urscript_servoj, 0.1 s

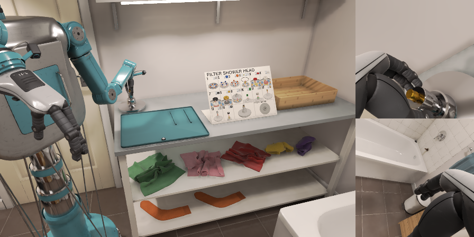R joints 67 32 -34 107 43 -109 39, 524 -216 1229, 0 0 -100, 100 0 0, 96, tips 15 -12 123, 21 106 124, 4 106 125. L joints 11 11 99 100 -36 -82 43, -58 666 914, 1 1 -100, 84 -54 0, 39, tips 15 -20 124, 24 -74 125, 6 -74 125. Torso joints 430. Base. Camera 898 -427 1465, -43 77 -47, 88 48 -3
servoj([1.1613, 0.5611, -0.5856, 1.8595, 0.7497, -1.8988, 0.6876]) # right
rq_move(0) # right
set_thumb([0.015, -0.012, 0.123]) # right
set_index([0.021, 0.106, 0.124]) # right
set_middle([0.004, 0.106, 0.125]) # right
servoj([0.1938, 0.2001, 1.7306, 1.7382, -0.6197, -1.4234, 0.7423]) # left
rq_move(151) # left
set_thumb([0.015, -0.020, 0.124]) # left
set_index([0.024, -0.074, 0.125]) # left
set_middle([0.006, -0.074, 0.125]) # left
set_torso([0.430])
set_base([0.000, 0.000, 0.0000])

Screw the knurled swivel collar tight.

servoj([1.1605, 0.5617, -0.5847, 1.8607, 0.7507, -1.8994, 0.6879]) # right
servoj([0.3240, 0.3444, 1.7453, 1.5444, -0.9361, -1.5470, 1.1154]) # left
set_thumb([0.015, -0.019, 0.124]) # left
set_base([0.000, 0.000, 0.0001])
